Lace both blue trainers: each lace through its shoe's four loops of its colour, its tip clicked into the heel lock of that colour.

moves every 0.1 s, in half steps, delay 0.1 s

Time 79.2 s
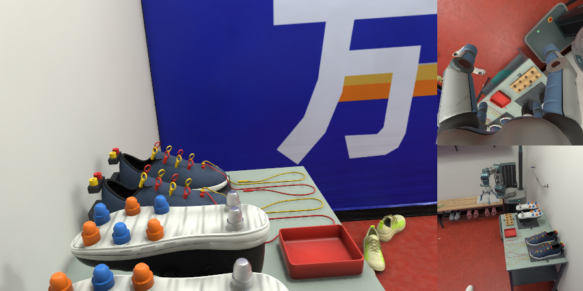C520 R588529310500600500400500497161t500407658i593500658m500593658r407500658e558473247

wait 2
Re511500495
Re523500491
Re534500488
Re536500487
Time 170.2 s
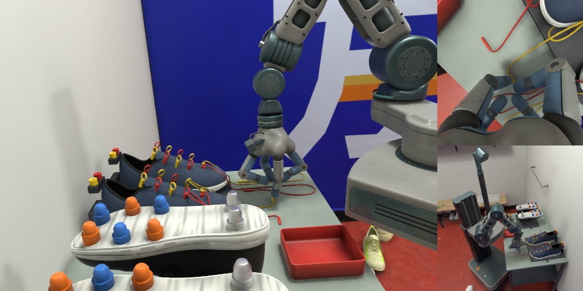C520 R527599437502599488484512598005t500492659i520500625m500516626r479500625e562473445

Rt500473508m500495501
Rt500473506m500495501
Rt500472502m500494500
Rt500472501m500494499
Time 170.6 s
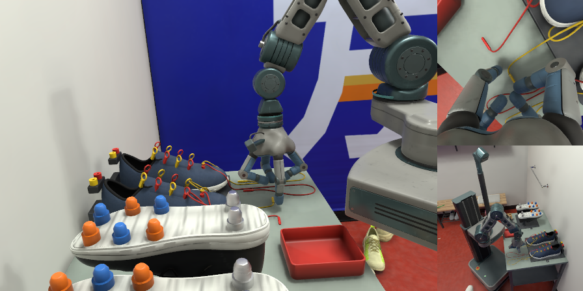C520 R527599437502599488484512598031t500461667i520500625m500511627r479500625e562473445

Rt500472498m500494498
Rt500472495m500493497
Rt500475494m500493496
Rt500476492m500493496
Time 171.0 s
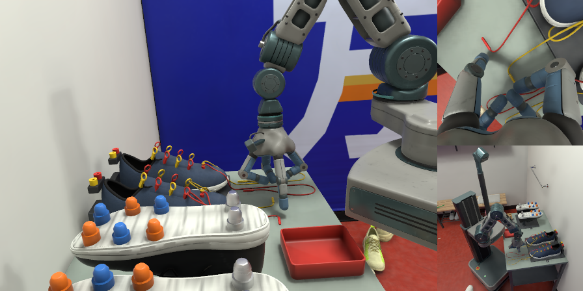C520 R527599437502599488484512598060t500424665i520500625m500503625r479500625e562473445

Rt500480492m500493495
Rt500490495m500494500
Rt500487493m500494495
Rt500485491m500494493
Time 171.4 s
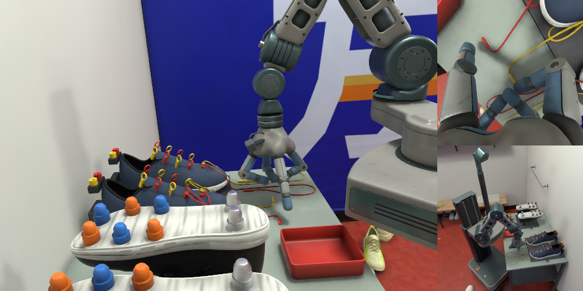C520 R527599437502599488484512598074t500402657i520500625m500495622r479500625e562473445

Rt500483489m500494492
Rt500487490m500494493
Rt500489491m500494494
Rt500489490m500495494
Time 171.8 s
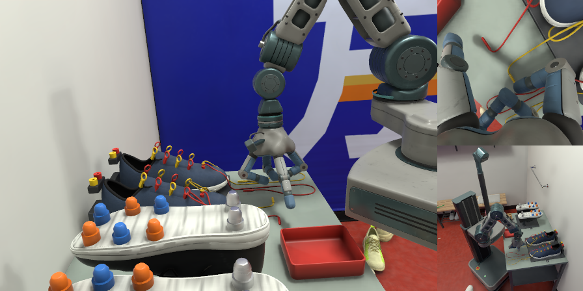C520 R527599437502599488484512598086t500383644i520500625m500488613r479500625e562473445

Rm500495494
Rm500495494
Rm500495494
Rm500495494
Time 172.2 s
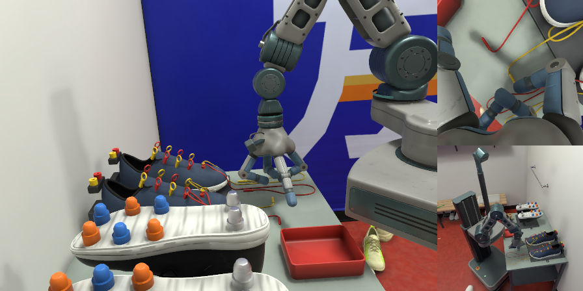C520 R527599437502599488484512598089t500374636i520500625m500482606r479500625e562473445

Rm500495494
Rm500497495
hold
R499504496500508500500m500499498
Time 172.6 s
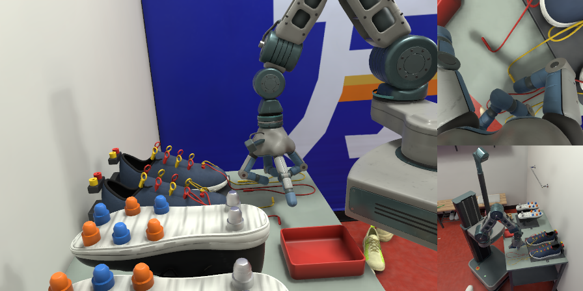C520 R527599437502599488484512598084t500374636i520500625m500477600r479500625e562473445

R497512490500518500500
R496522483500526500500
R497530479500532500500
R498534484500526500500
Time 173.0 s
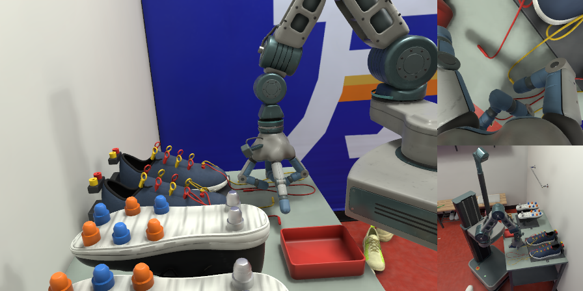C520 R527603434501599488498512599083t500374636i520500625m500476598r479500625e560474444

R499534492500514500500
R498530498
R500524500
R500514500
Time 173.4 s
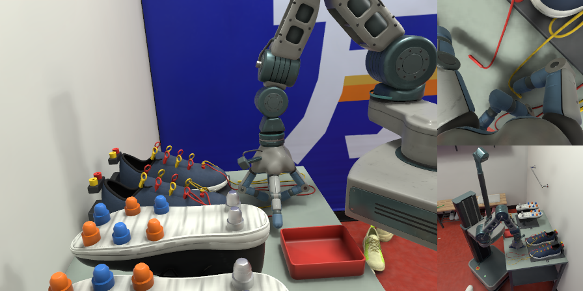C520 R526610432500599488508512599083t500374636i520500625m500476598r479500625e554478443

R500508500
hold
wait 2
Ri495500502r505500502
hold
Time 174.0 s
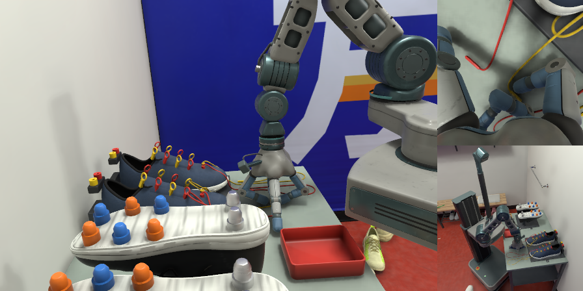C520 R526611432499599488507512599083t500374636i520500625m500476598r479500625e552479443

Ri495500502r505500502
Ri495500502r505500502
Ri495500502r505500502
Ri495500501r505500501
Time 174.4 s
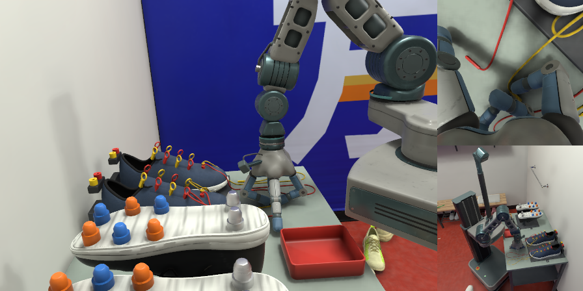C520 R526611432499599488507512599083t500374636i515500627m500476598r485500627e552479443

Ri495500501r505500501
Ri495500501r505500501
Ri495500501r505500501
Ri495500501r505500501
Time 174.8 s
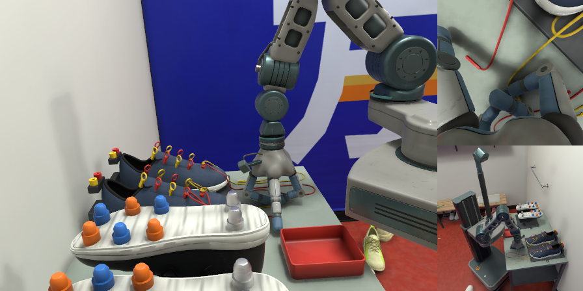C520 R526611432499599488507512599083t500374636i508500627m500476598r491500627e552479443

Ri494500500r506500500
hold
hold
R500500500500488498500
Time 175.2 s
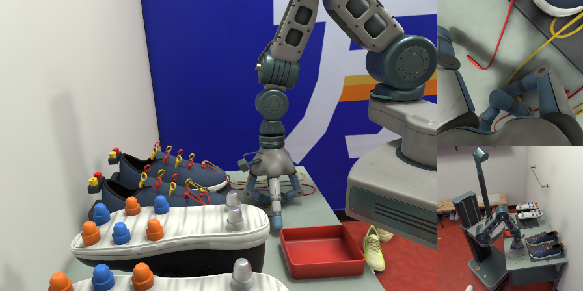C520 R526611433499599488507512599083t500374636i507500630m500476598r493500630e553479443

R500492500499474496500
R498478500499452494500
R492462501499434492500i494500495e513490496
R475452503499422490500r506500495e503490492
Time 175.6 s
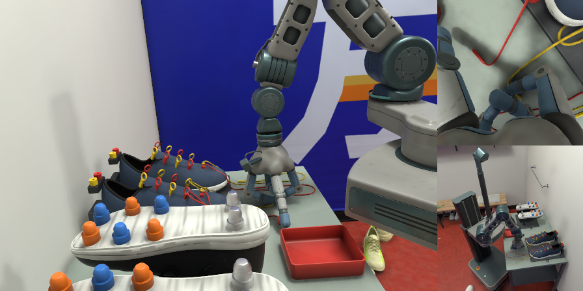C520 R526608433504599488488513599083t500374636i507500632m500476598r493500632e553478443

R457446504499416490500
R437442506501416490500
R427440504506416489500
R423438506507416491500
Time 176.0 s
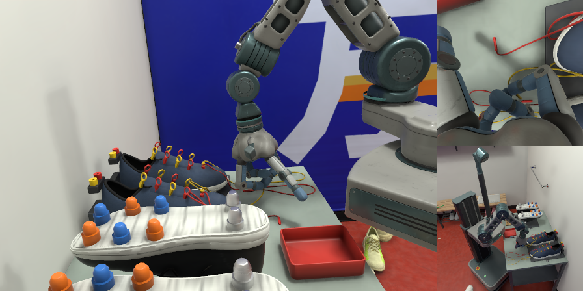C520 R518597434516598494436515575083t500374636i507500632m500476598r493500632e552476440

R421438506509414491500
R421442506509414493500
R419446503511416495500
R419450505512416498500
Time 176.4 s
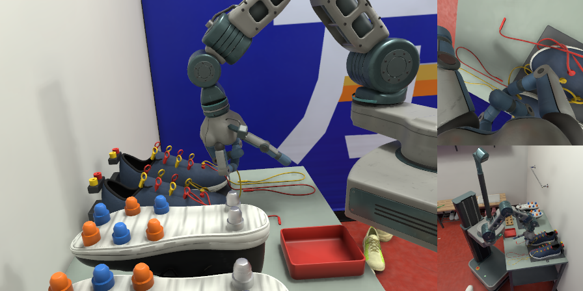C520 R502584435521597511404518524083t500374636i507500632m500476598r493500632e545476433

R417454505512414498500
R417460505512414500500
R419466505514414502500
R427480501514414504500
